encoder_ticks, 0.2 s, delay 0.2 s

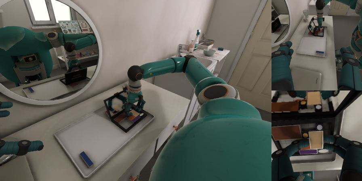R joints 91 84 -58 126 -89 89 -20, 427 -253 800, 0 -2 -100, -9 -100 2, 34, tips 0 -27 129, 12 24 131, -12 24 131. L joints 68 68 11 116 -59 89 -116, 429 169 1055, 7 -84 -54, -100 -3 -8, 126, tips 0 75 145, 12 -74 147, -12 -74 147. Torso joints 340. Base. Camera 125 177 1266, 49 -70 -52, -80 -59 4
3087,3005,1388,3486,1035,3057,1824,34,0,-27,129,12,24,131,-12,24,131,2822,2816,2178,3364,1379,3056,730,126,0,75,145,12,-74,147,-12,-74,147,340,0,0,2048

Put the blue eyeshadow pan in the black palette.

3093,3007,1393,3486,1044,3063,1824,34,0,-26,129,12,25,131,-12,24,131,2822,2816,2178,3364,1379,3056,730,126,0,75,145,12,-74,147,-12,-74,147,340,0,0,2048
